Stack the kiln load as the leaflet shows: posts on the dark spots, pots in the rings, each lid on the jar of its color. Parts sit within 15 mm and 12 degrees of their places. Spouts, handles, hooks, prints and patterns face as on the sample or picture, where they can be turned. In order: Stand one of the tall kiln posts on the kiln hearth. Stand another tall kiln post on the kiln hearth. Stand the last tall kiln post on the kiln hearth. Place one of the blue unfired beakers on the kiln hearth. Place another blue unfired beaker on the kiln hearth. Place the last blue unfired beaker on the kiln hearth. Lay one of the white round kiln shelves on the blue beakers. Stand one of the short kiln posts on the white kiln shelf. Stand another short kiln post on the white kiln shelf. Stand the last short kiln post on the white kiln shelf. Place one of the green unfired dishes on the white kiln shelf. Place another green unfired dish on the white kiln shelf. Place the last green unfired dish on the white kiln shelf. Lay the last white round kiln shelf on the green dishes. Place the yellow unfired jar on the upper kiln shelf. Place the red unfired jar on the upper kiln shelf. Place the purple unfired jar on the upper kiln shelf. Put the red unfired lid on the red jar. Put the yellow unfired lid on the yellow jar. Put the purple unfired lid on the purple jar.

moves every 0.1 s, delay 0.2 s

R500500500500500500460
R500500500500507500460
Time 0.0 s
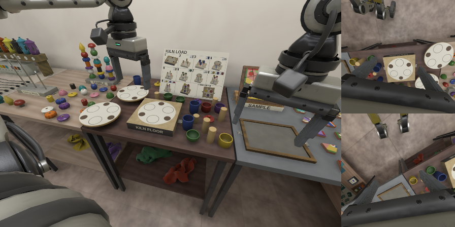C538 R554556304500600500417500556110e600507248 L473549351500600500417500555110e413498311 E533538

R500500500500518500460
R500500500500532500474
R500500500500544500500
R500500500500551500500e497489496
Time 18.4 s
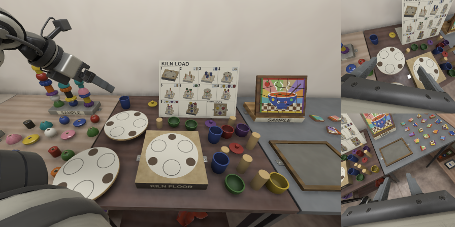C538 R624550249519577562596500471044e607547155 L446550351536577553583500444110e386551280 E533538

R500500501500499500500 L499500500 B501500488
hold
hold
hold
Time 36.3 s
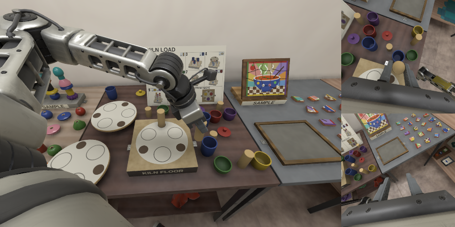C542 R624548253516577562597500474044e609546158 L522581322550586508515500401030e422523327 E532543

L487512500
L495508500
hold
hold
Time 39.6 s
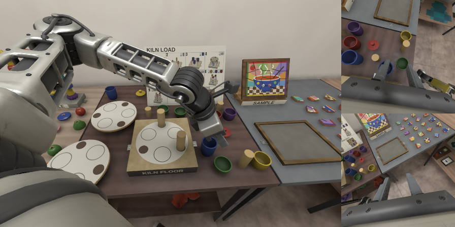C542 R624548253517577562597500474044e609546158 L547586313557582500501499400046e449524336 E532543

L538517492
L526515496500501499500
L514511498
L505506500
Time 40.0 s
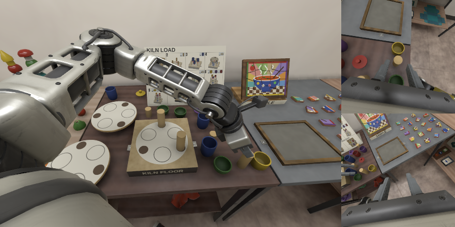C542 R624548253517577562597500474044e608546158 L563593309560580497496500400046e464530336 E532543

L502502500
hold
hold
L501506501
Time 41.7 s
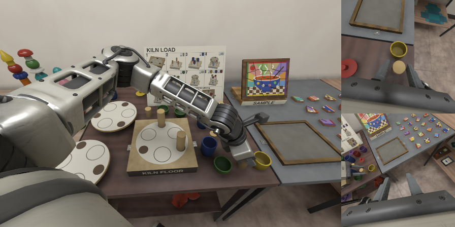C542 R624548253517577562597500474044e609546158 L568605310561579497496500400040e470538335 E532543

hold
hold
L500500500500499500492
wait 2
L498494501
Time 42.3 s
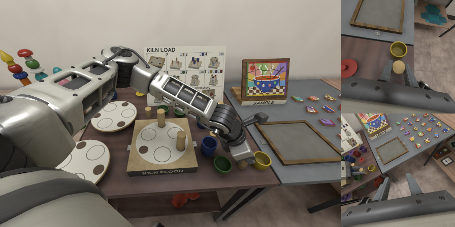C542 R624548253517577562597500474044e609546158 L568605310561579498497500400030e470538335 E532543

L495487504
L489475509e487480503
L484465512
L478460513
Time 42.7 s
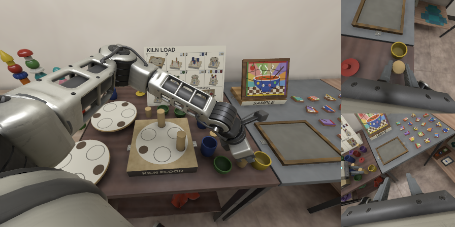C542 R624548253516577562597500474044e609546158 L566601311561579498497500400030e467534336 E532542

L472459513
L466462511
L460467508e454483494
L456473505e451487490
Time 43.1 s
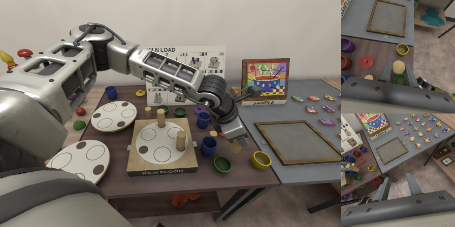C542 R624548253516577562597500474044e609546158 L555583317561579498497500400030e451524336 E532543

L452479503
L450485501
L449488500
L449489499
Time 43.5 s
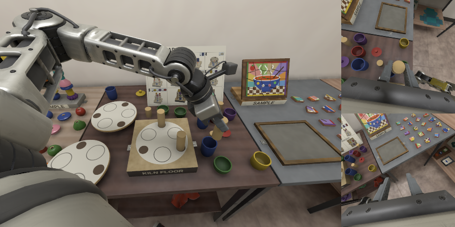C542 R624548253516577562597500474044e608546158 L535573319561579498497500400030e428521330 E532543

L448489499
L448490499
L448493499
L449500500
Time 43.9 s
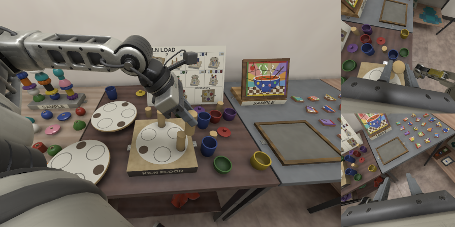C542 R624548253516577562597500474044e609546158 L513567318562579498497500400030e404527315 E532543

L451509500
L456521501e474522451
L463531501e481519456
L473538501e488513466
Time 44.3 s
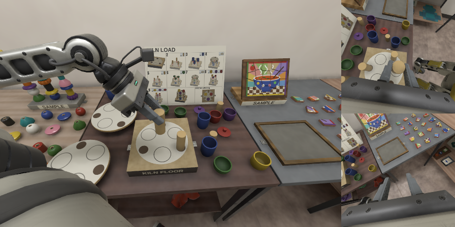C542 R624548253516577562597500474044e609546158 L491569319562579498497500400030e389537294 E532543

L481539501
L489530501
L494519501
L498508500
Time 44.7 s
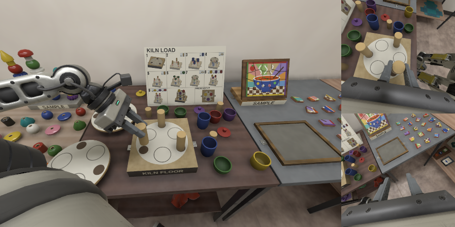C542 R624549253517577562597500474044e608546158 L481585319562579498496500400030e385541283 E532542

L499502500
hold
hold
L500505501
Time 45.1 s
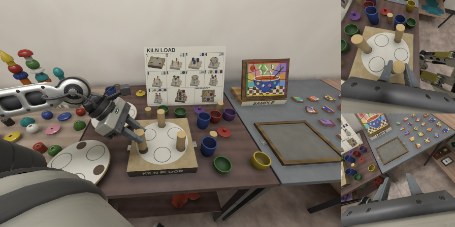C542 R624549253517577562597500474044e608546158 L480589319561579498497500400030e385540283 E532543

L500510501
L500511501
L500509501
L500507500
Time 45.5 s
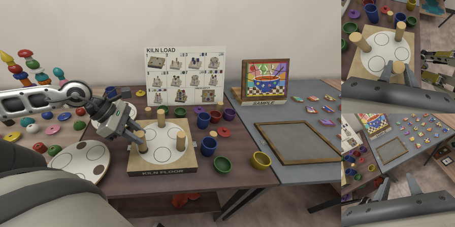C542 R624549253517577562597500474044e608546158 L480592319561579498497500400030e385540283 E532543

L500504500
hold
hold
hold
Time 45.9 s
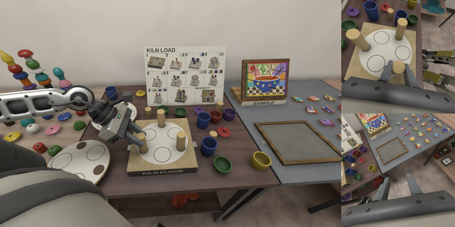C542 R624549253517577562597500474044e608546158 L480594320561579498497500400030e385539284 E532543

L500500500500500500516
hold
hold
hold
hold
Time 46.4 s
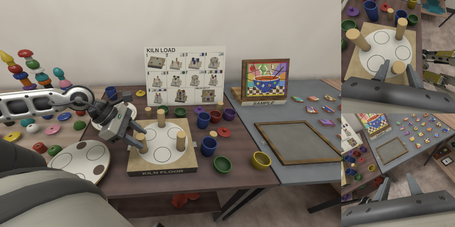C542 R624549253517577562597500474044e608546158 L480594320561579498497500400046e385539284 E532543

hold
L503494500500500500525
L506486501
L512477503500499501500
L519471507500496501500
L529474514499491503500
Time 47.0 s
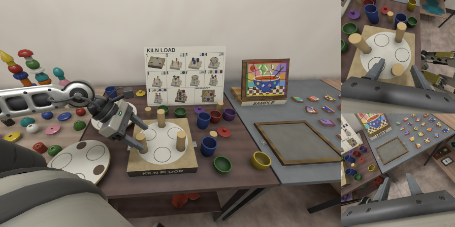C542 R624549253517577562597500474044e609546158 L482588320561579498497500400071e386539287 E532543

L535482520498487505500
L540492525498484506500
L541501528498483506500
L540507528498483506500e549481549
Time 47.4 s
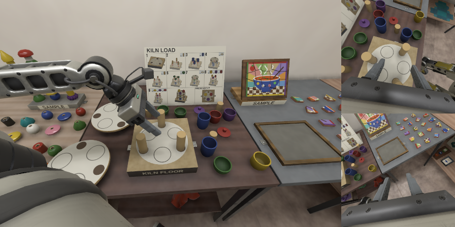C542 R624549253517577562597500474044e608546158 L497580328554584507515498401071e397532308 E532543

L539511529498482506500e552481542
L539512529498482506500
L539512528498482506500
L539513528499483506500
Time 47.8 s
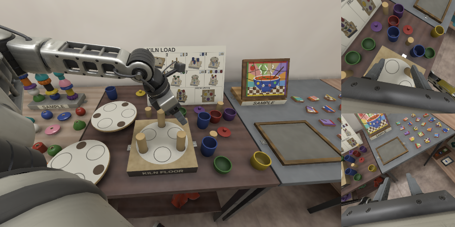C542 R624548253517577562597500474044e609546158 L515584341543589517540498408071e420524327 E532543

L539515528499484505500
L536518526499489504500
L532519523499494502500e542506508
L522517516e528506504
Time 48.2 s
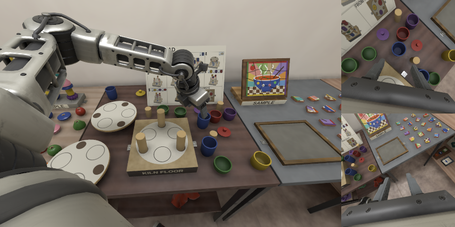C542 R624548253517577562597500474044e609546158 L532590352531592523559500419071e445523335 E532543

L511514509e516506502
L503509505
hold
hold
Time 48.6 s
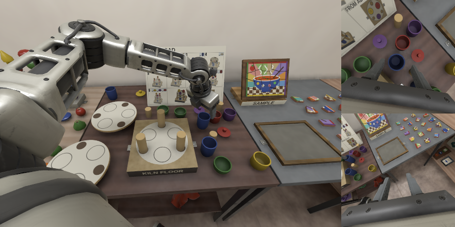C542 R624549253517577562597500474044e608546158 L539596357531592523561500421071e453526336 E532542

hold
hold
L500506501
L501513502
L502519502
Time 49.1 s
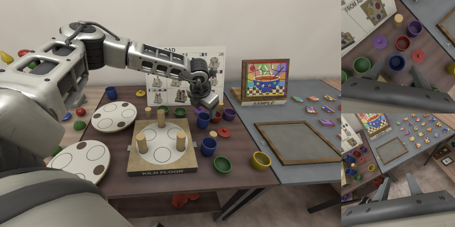C542 R624549253517577562597500474044e608546158 L539597357531592523561500421071e453526336 E532543

L503519503500499500500
L502517502
L501512502
L501508501
